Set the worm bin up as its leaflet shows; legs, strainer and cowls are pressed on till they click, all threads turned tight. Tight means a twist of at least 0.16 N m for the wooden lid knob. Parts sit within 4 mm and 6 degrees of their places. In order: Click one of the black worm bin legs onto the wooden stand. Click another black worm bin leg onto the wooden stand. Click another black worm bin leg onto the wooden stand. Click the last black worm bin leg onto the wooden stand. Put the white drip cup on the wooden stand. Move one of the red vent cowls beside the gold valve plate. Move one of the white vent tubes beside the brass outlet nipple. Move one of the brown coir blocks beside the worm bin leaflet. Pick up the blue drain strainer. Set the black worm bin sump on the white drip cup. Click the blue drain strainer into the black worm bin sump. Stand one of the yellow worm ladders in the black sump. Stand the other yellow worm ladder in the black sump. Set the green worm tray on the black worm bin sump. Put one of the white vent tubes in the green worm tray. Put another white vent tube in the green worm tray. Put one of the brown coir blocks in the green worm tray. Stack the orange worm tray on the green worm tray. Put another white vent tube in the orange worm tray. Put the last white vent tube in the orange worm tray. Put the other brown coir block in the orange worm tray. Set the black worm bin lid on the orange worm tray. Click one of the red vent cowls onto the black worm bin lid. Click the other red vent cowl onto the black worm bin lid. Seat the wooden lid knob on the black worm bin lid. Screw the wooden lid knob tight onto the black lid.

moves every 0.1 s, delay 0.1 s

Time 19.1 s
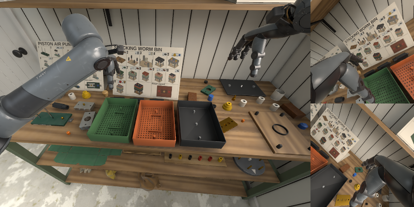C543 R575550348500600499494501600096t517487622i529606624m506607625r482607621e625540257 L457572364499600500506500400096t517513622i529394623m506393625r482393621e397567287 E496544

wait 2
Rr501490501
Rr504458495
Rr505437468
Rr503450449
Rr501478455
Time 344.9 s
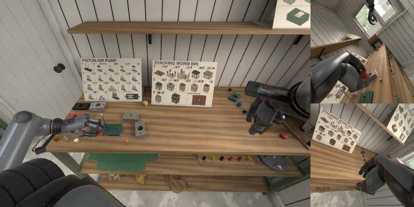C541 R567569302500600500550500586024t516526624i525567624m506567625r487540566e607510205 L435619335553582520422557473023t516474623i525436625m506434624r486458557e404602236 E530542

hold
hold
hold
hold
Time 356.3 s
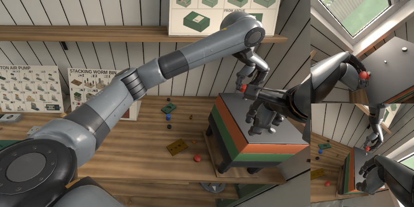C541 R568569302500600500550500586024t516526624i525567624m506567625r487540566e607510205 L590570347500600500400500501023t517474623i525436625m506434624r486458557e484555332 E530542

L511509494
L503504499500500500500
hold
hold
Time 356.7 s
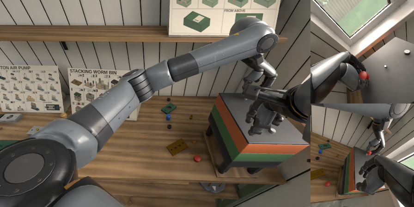C542 R568569302500600500550500586024t516526624i525567624m506567625r487540566e607510205 L592571346500600500400500502023t517474623i525436625m506434624r486458557e488556330 E530542

L499504500500500499500
L498508502
L498508502500500499500
L499504501
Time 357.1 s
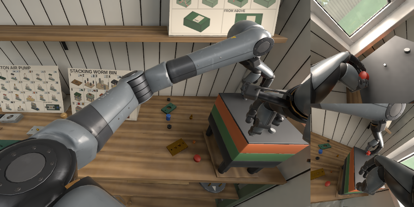C542 R568569302500600500550500586024t516526624i525567624m506567625r487540566e607510205 L592574347501600500400501502023t517474623i525436625m506434624r486458557e486558331 E530542

L500503500
L500504499
hold
hold
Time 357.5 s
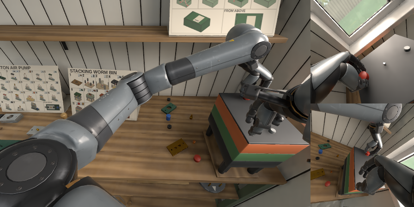C542 R568569302500600500550500586024t516526624i525567624m506567625r487540566e607510205 L592575347501600500400501502023t517474623i525436625m506434624r486458557e486558331 E530542

hold
hold
hold
hold
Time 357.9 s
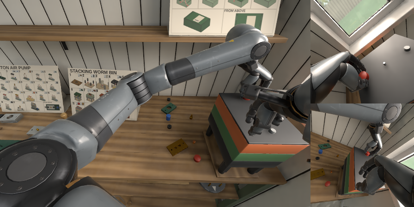C542 R568569302500600500550500586024t516526624i525567624m506567625r487540566e607510205 L592575347501600500400501502023t517474623i525436625m506434624r486458557e486558331 E530542

hold
L499501500
L499503500
L500505500
L500506500
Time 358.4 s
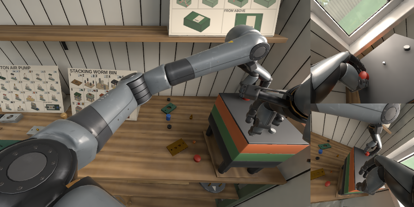C542 R568569302500600500550500586024t516526624i525567624m506567625r487540566e607510205 L591577347501600500400501502023t517474623i525436625m506434624r486458557e485559331 E530542

L500506500
L500507500
L500509500499500501500
L500511500e498500501
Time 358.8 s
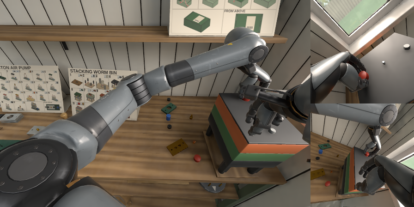C541 R568569302500600500550500586024t516526624i525567624m506567625r487540566e608510205 L592577347501600500400502502022t517474623i525436625m506434624r486458557e486560331 E530542

L500513500e497502501
L500514501
L500516501
L500518501
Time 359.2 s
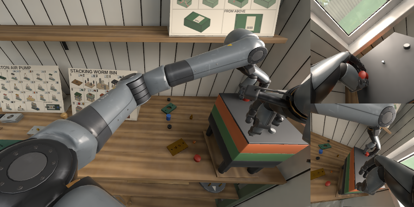C541 R568569302500600500550500586024t516526624i525567624m506567625r487540566e608510205 L592578347502600500400502502021t517473623i525437625m506435624r486458557e486559332 E530542

L500520501
L501502501500500501500
hold
hold
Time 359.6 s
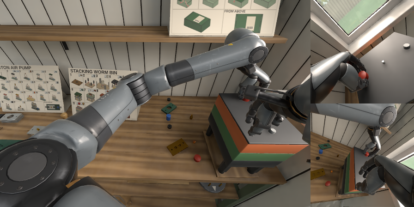C542 R568569302500600500550500586024t516526624i525567624m506567625r487540566e607510205 L592578347501600500400501502021t517474623i525437625m506435624r486458557e485559331 E530542

L499502501
hold
L500502501
R505498498499499500500 L499502500t502483495i499509497m500508497
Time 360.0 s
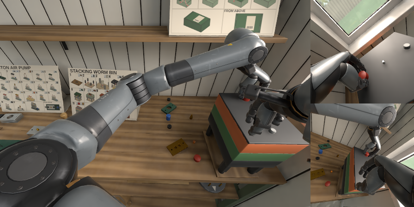C541 R568569302500600500550500586024t516526624i525567624m506567625r487540566e608510205 L592578347501600500400501502021t517474623i525437625m506435624r486458557e485559331 E530542

R513491491498498500500 L499501500499500501500t500498500i500501500m500501500
R522482482497497500500 Lt500501500i500499500m500499500
R530476473496495499500 Lt500501500i500499500m500499500
R534474467495493500500 Lt500501500i500498500m500498500
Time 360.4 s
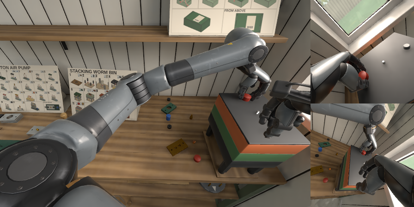C542 R576562294500600496546503589024t516526624i525567624m506567625r487540566e610513193 L591578347501600499400501502025t517476623i525435625m506433624r486458557e485559331 E530542

R533475463495491501500 Lt500502500i500497500m500498500
R530477461496490501500 L499495500t500507500i501490500m500492500r500501503
R527479459497489501500 L499481500500501500500t501514500i502483499m500487500r500502506
R524481456497487501500 L496466497t500510500i501487499m500490500r500502506
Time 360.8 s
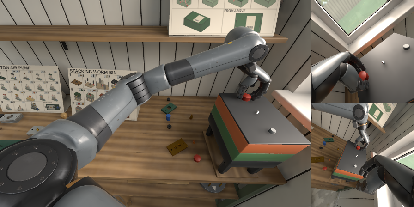C542 R589552277500600491532508594024t516526624i525567624m506567625r487540566e611525175 L591574347501600499400501502041t517483623i526425625m506425624r487459560e485557331 E530542

R520484454498485502500 L489458489500499500500t500504500i501495500r500501506
R517486452500484502500e492534465 L480462480501496500500r500500504
R514488451502483501500e489536467 L472479473500494501500r500500503
R511491452503482501500e488537473 L467495469500492501500
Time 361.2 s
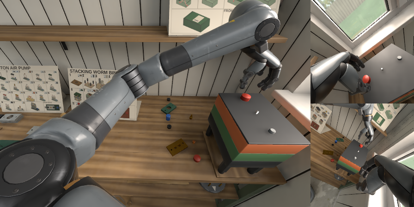C541 R597546257499600493509508599024t516526624i525567624m506567625r487540566e607541159 L583560339501600500400501497051t517487623i527420625m506420624r487460566e480553334 E530542

R508493457504482500500e488536478 L465504467500490500500
R507496463504485500500 L463509465499488500500
R505498471503488500500 L462513464499486501500
R502498481502492500500 L462518465499485501500
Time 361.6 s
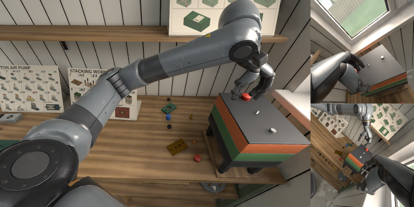C541 R600544241500600500487500599024t516526624i525567624m506567625r487540566e603555152 L568563324501600500402501480050t517487623i527420625m506420624r487460566e466558336 E530542

R501499491 L463524467499484501500e471509500
L466531472499481501500
L471538479499479501500
L478547488499478501500
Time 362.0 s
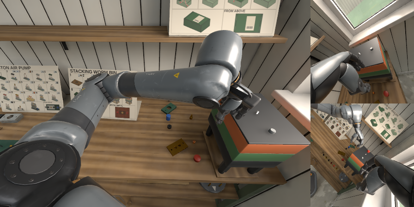C541 R600544239500600500483500599024t516526624i525567624m506567625r487540566e602557151 L554576312501600500411501453050t517487623i527420625m506420624r487460566e455564335 E530542

L487554498499478501500
L495558507500479501500
L501559512500481501500
L503559514500484501500
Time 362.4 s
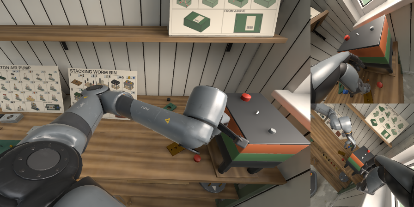C541 R600544239500600500484500599024t516526624i525567624m506567625r487540566e602557151 L550600314500600499430499428050t517487623i527420625m506420624r487460566e452574333 E530542

L504559513500489501500
L503557509500494500500e496519492
L501554504
L500546502501501500500
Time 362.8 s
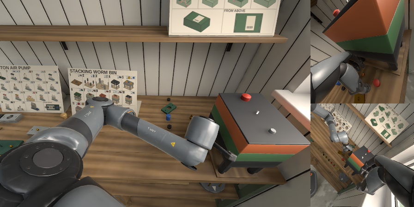C542 R600544239500600500484500599024t516526624i525567624m506567625r487540566e602556151 L551625318499600499439499421050t517487623i527420625m506420624r487460566e450583329 E530542

L500535500501502500500
L500522499
L499510499
hold
